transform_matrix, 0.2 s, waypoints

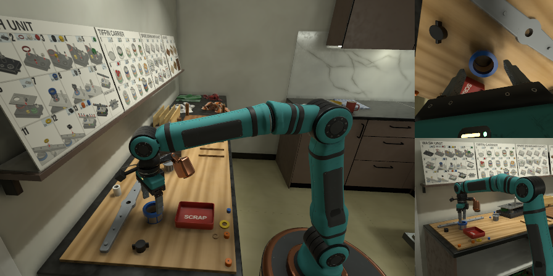R 762 92 82, 0 0 -100, 67 -74 0, 85. Camera 574 646 579, 1 -91 -42, -100 -2 2
matrix: 0.738 0.675 0.004 0.762 0.675 -0.738 -0.002 0.092 0.002 0.004 -1.000 0.082; gripper: 0.085

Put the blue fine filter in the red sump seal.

matrix: 0.738 0.675 -0.005 0.762 0.675 -0.738 -0.001 0.092 -0.005 -0.003 -1.000 0.067
